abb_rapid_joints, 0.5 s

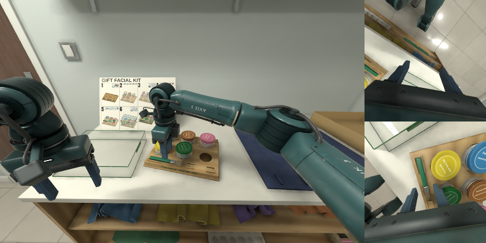R joints 93 2 -82 74 -89 98 -5, 469 60 78, 0 0 -100, 98 -22 0, 40. L joints 124 69 -101 134 -67 97 -92, 298 249 124, 0 1 -100, -38 92 1, 77. Torso joints 245. Base. Camera 120 1 399, 87 1 -49, 1 -100 0
T_ROB_R: MoveAbsJ [93.5,1.5,-82.3,73.7,-89.0,98.2,-4.7], vmax, fine, tool0;
T_ROB_R: g_MoveTo 40.2;
T_ROB_L: MoveAbsJ [124.0,68.8,-100.8,134.4,-66.6,97.0,-91.8], vmax, fine, tool0;
T_ROB_L: g_MoveTo 76.5;
Set_torso [245.3];
Set_base [0.0,0.0,0.0];

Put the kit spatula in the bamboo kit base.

T_ROB_R: MoveAbsJ [93.2,25.3,-79.6,95.9,-86.4,101.1,-8.5], vmax, fine, tool0;
Set_base [0.2,-0.2,0.0];
